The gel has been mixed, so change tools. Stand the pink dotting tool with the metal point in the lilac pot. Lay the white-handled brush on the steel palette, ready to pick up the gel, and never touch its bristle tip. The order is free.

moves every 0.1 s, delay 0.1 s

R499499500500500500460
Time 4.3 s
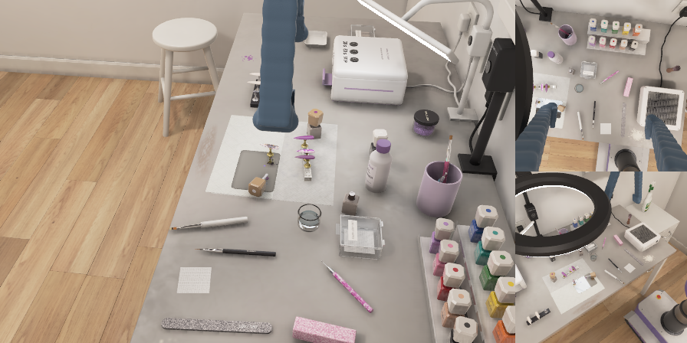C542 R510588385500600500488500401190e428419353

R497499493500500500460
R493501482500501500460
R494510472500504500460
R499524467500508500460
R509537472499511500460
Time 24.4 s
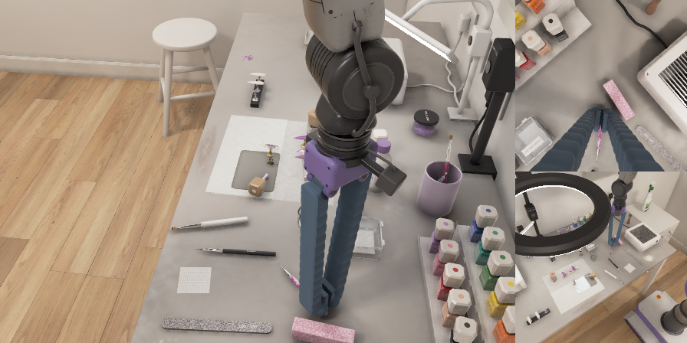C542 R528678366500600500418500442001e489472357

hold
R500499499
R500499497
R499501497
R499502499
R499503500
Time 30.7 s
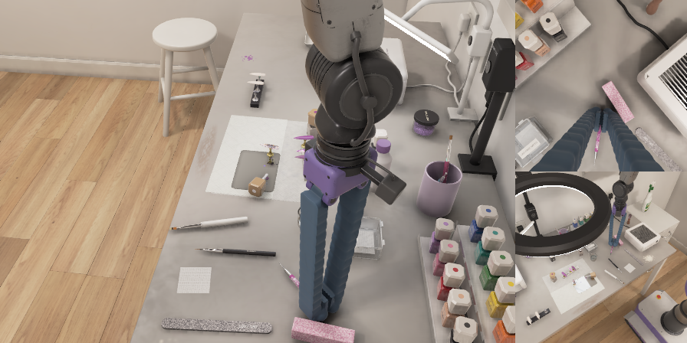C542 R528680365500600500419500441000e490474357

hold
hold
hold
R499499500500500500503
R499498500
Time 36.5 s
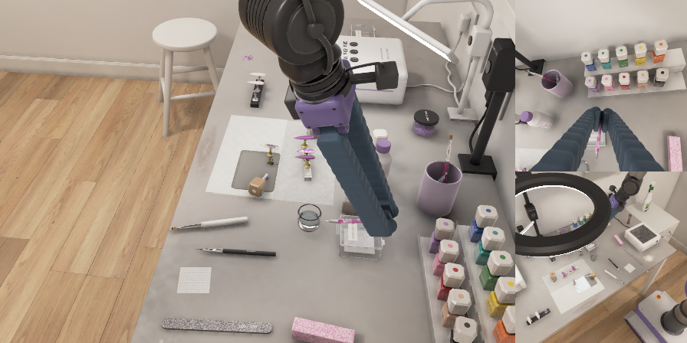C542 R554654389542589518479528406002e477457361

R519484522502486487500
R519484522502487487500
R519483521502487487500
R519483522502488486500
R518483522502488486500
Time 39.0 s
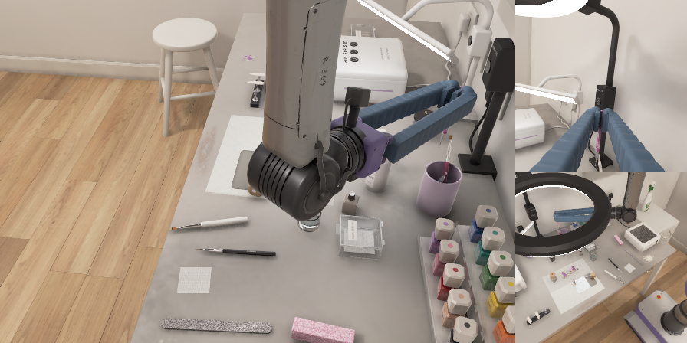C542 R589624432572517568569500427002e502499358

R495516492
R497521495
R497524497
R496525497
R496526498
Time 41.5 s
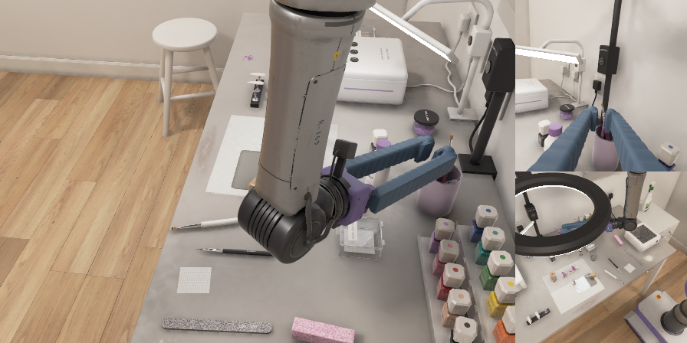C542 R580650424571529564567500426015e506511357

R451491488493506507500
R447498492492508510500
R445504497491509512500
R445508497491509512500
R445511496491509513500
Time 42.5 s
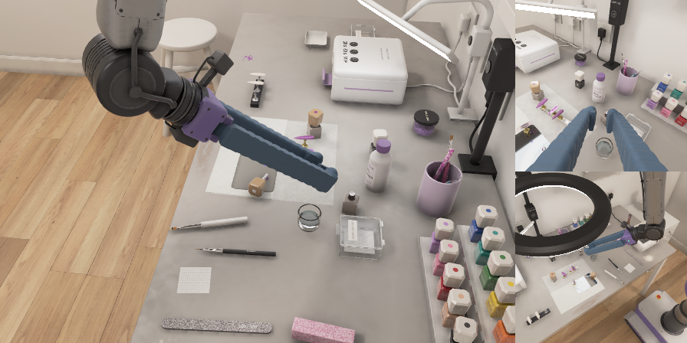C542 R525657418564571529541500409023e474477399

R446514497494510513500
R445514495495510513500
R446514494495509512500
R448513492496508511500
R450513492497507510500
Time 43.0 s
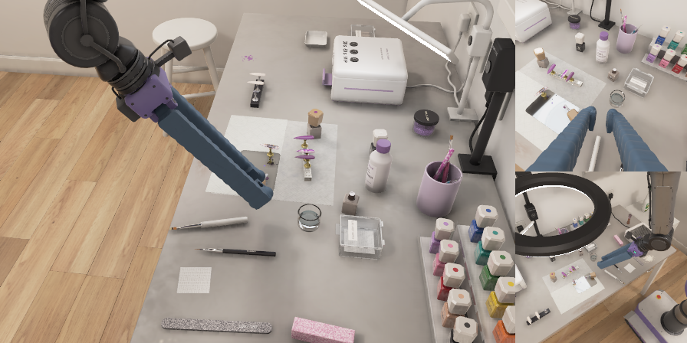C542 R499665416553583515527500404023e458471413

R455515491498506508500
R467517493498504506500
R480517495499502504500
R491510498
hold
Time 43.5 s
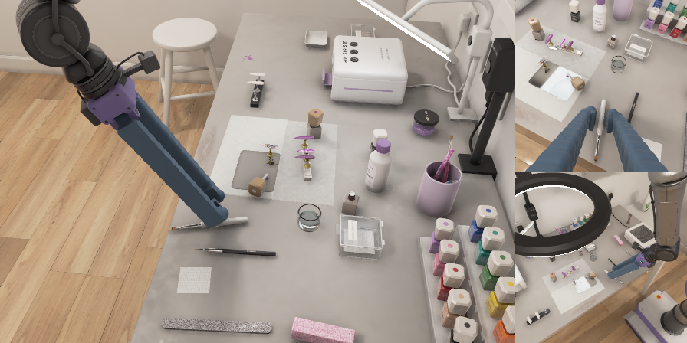C542 R481673412545589509519500402023e451474424

hold
hold
hold
R500500499500501501500
R500501498500502501500
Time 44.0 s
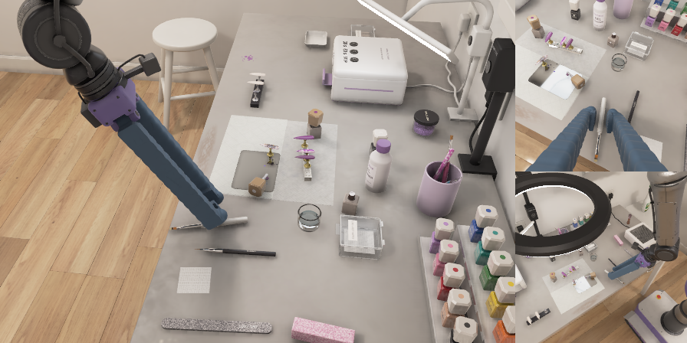C542 R481674412544589508519500402023e451475423

R500502498500502500500
R499504499
R499504500
R500504501
R500504501
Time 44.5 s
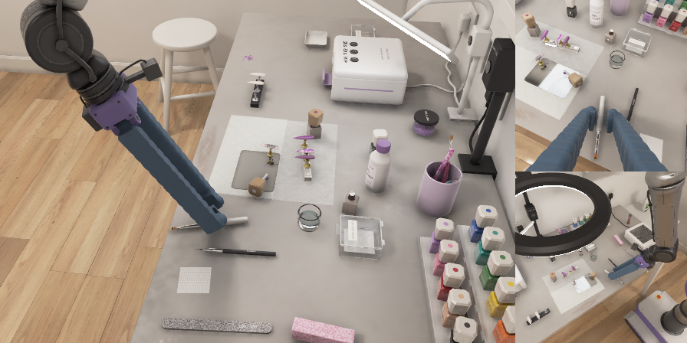C542 R481676412544589508517500401023e452477425

R500504500
R500504499
R499505499
R499505500
R499504500
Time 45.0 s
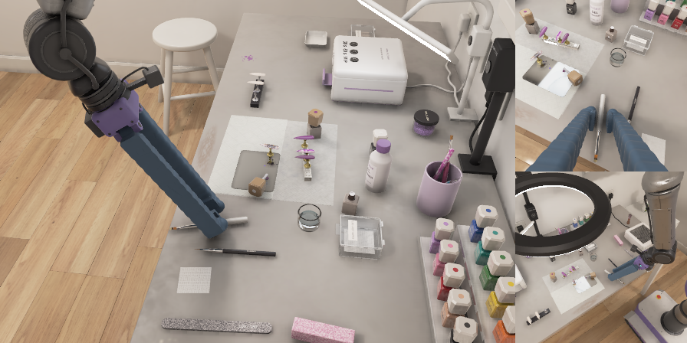C542 R481679412544589508517500401023e453481426

R500504500
R500499500
hold
hold
hold
hold
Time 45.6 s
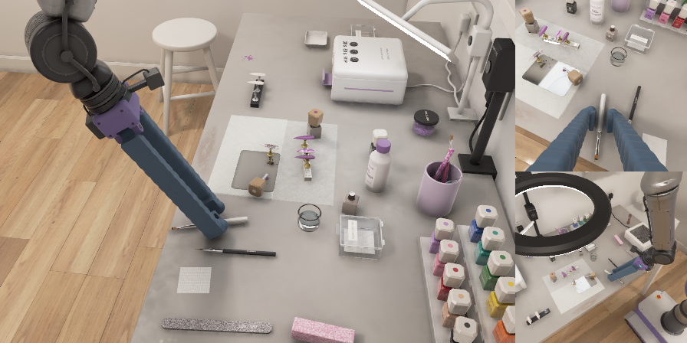C542 R481680412544589508517500401023e454482426

hold
hold
R499498500500500500490
hold
hold
R500499500
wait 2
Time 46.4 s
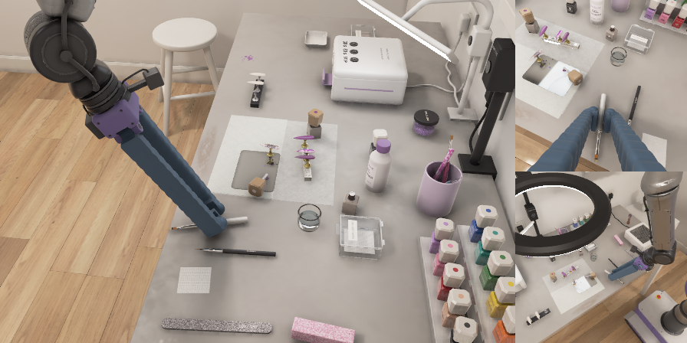C542 R481680412544589508517500401013e454482426

R499500500500500500496
hold
hold
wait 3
R500500499500500500497
hold
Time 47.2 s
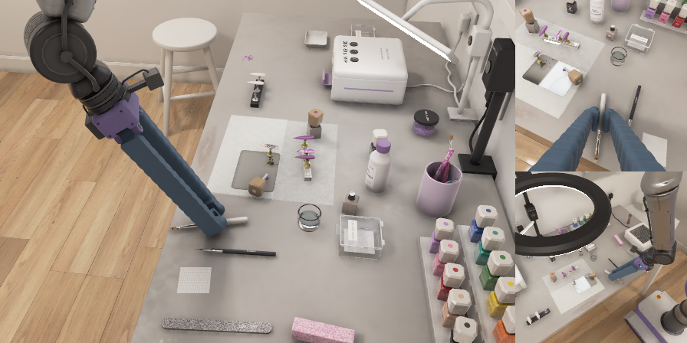C542 R481680412544589508517500401009e454482426

hold
hold
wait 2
R501487503499498500500
R502475507499495500500
R503470515500490500500
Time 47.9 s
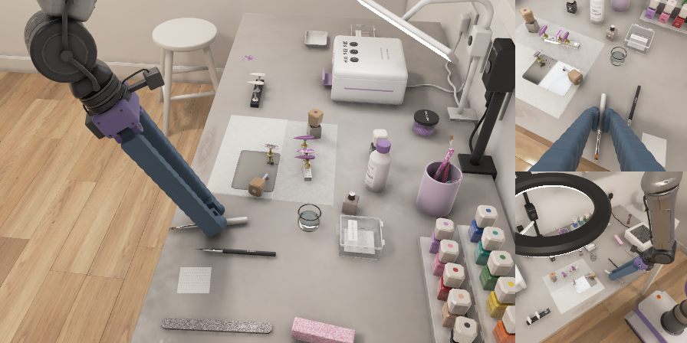C542 R481678412544589508518500402008e453480425

R505474522500485500500
R507481527500482500500
R507486528501480500500
R508490528501480500500
R508494528501481500500
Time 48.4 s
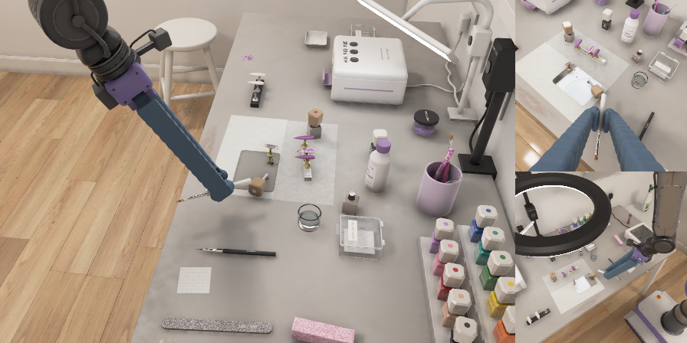C542 R484667424541589519544499410008e452465415

R509496529501481500500
R508498528501481501500
R509500529501480501500
R509501529501480500500
R509502530501481500500
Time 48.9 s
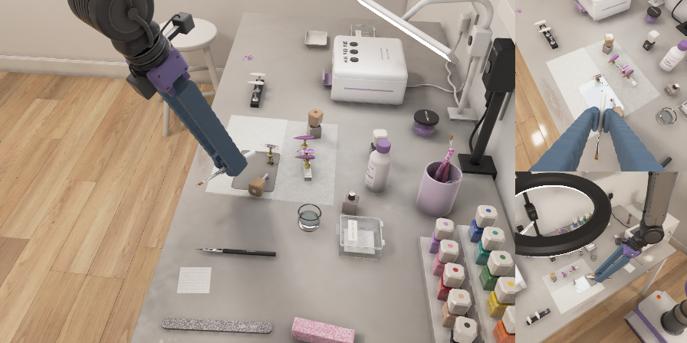C542 R489665439531590532572499431008e457463407

R509503529501481500500
R509504528501482500500
R509506527501483500500
R509508522501487500500
R508510516501491500500
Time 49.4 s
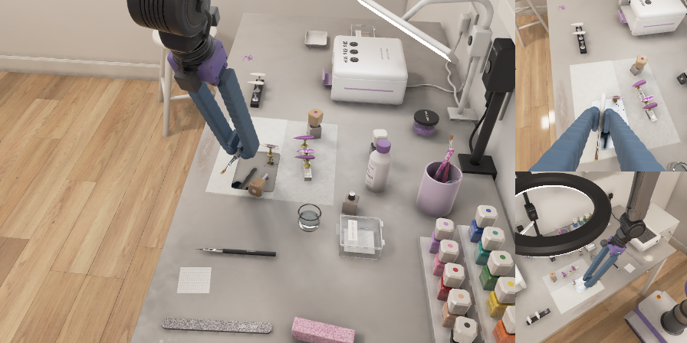C542 R494668454519590540591499459008e463466404

R504506508501495500500
hold
hold
R499499501
R499500501501500500500
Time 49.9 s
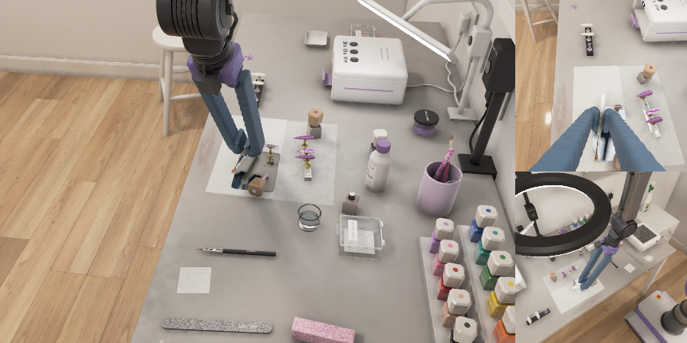C542 R496671459515590542595499467008e466470404

hold
R500499500
R501500501500498501500
R501501502
R501503500
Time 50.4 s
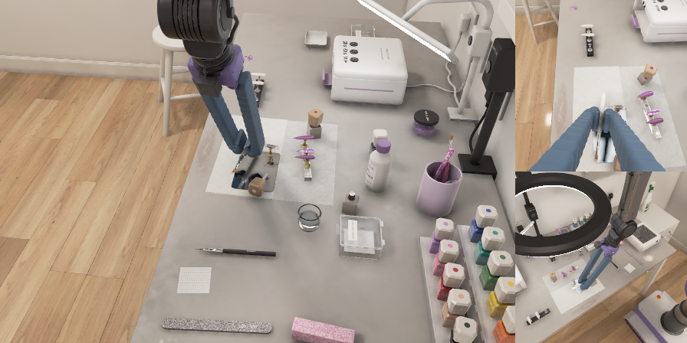C542 R497672459514589543595500469008e467471403

R499504500
R499504500
R500504500
R500504500
R500504500
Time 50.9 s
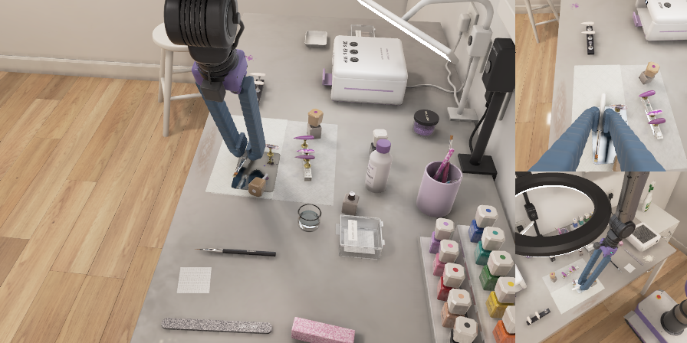C542 R497674459513589543595500469008e468473404

R499504500
R499504500
R499504500
R500504500
R500504500
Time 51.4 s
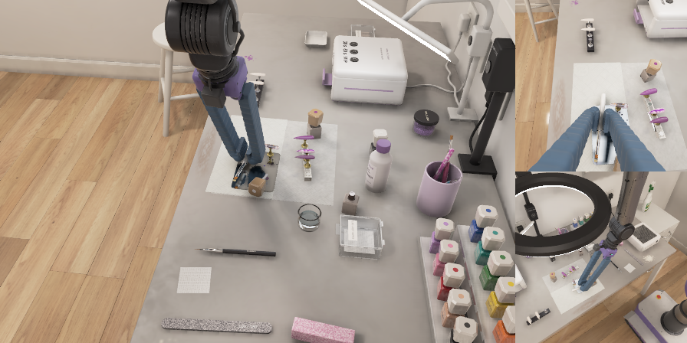C542 R497677459513589543595500469008e470476405

R500504500
R499504500
R499504500
R499499500
hold
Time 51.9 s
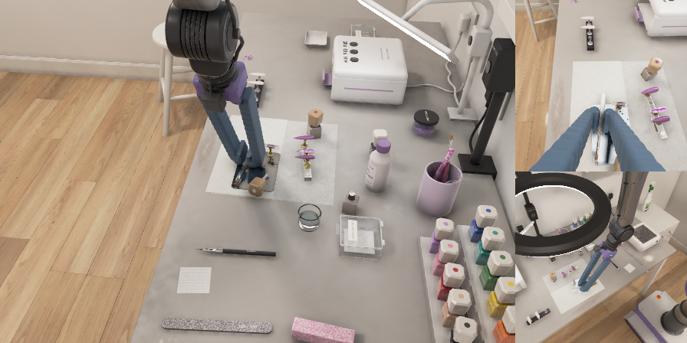C542 R497679459514589543595500469008e471478405

hold
hold
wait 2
R500498500
R500498500500499500513
hold
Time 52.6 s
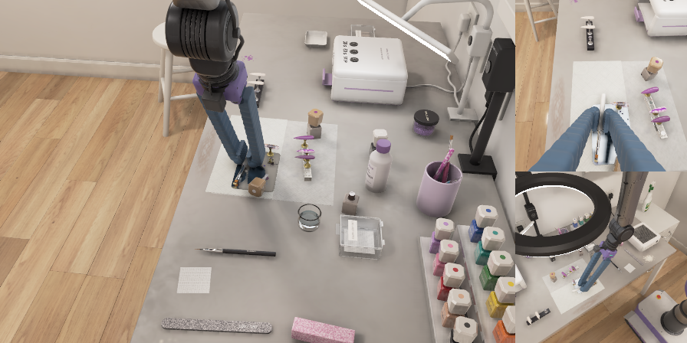C542 R497679459514589543595500469008e470477405

R499498500
hold
hold
hold
R499488499
R496477497501501499500
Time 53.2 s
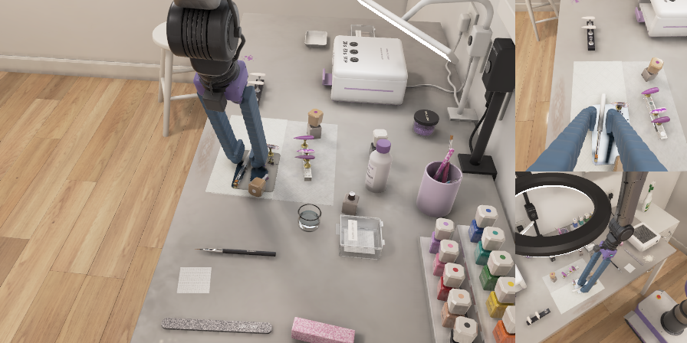C542 R497679459513589543595500470021e470477405

R488468490502501499500
R478467482502500499539
R472468477
R468472477499500501500
R472478482
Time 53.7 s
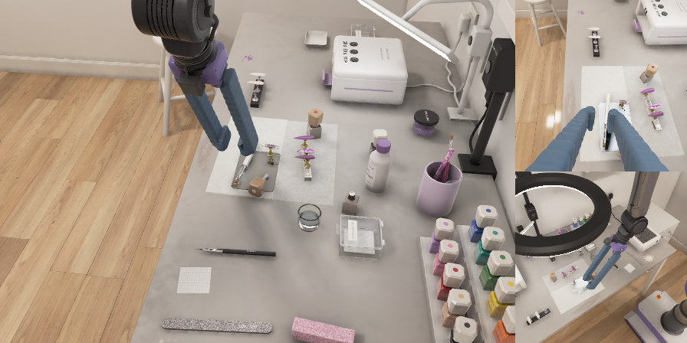C542 R489664452515588545595499469039e464464399

R479485486498499501500
R489492492
R496497498
hold
hold
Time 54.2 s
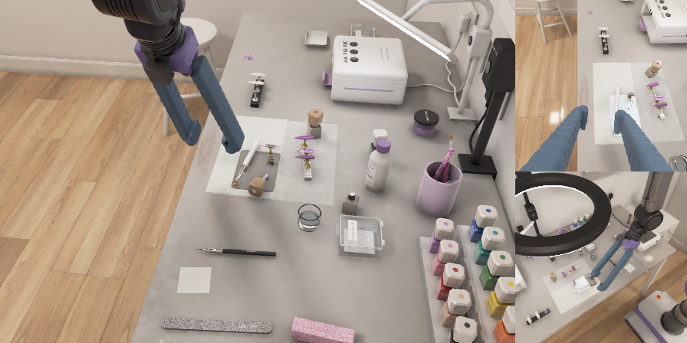C542 R480657446515589543595499469060e458456396

hold
hold
hold
hold
hold
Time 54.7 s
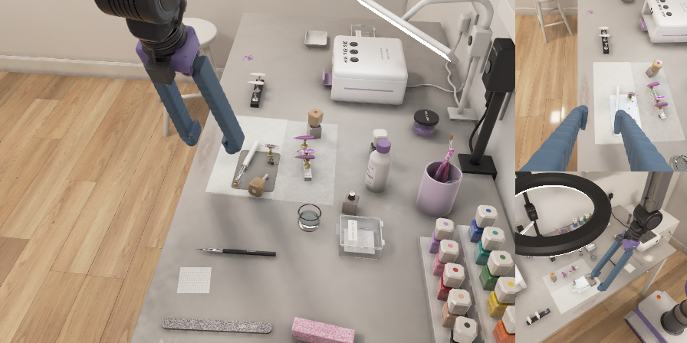C542 R480657446514589543595500470060e459456396

hold
hold
hold
hold
hold
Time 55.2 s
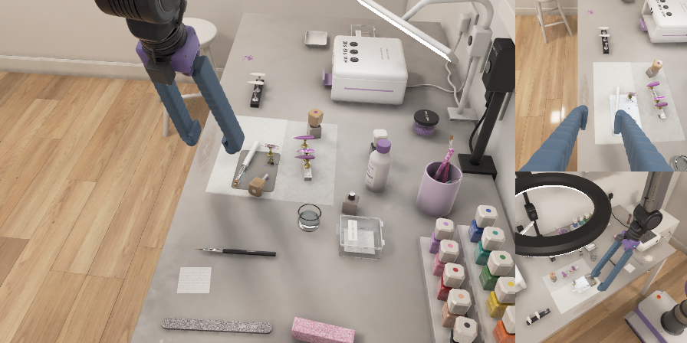C542 R480657446514589543595500470060e459456396

done
